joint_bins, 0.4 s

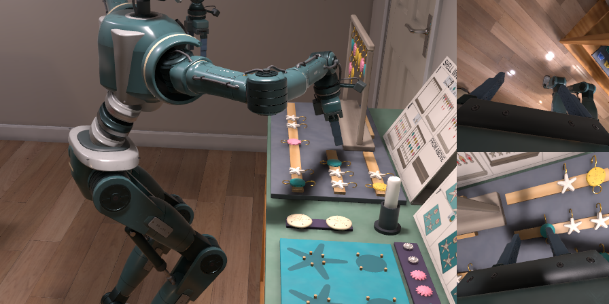R joints 112 76 -110 115 81 -81 -113, 440 -380 92, 26 -10 -96, -46 -89 -3, 53. L joints -4 108 5 111 107 -84 22, 362 431 130, 0 0 -100, 0 -100 0, 110. Torso joints 276. Base. Camera -469 -1621 722, 39 82 -41, 91 -42 2

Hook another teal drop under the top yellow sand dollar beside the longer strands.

121 129 129 93 169 112 89 122 128 128 128 128 128 128 128 255 128 128 128 128
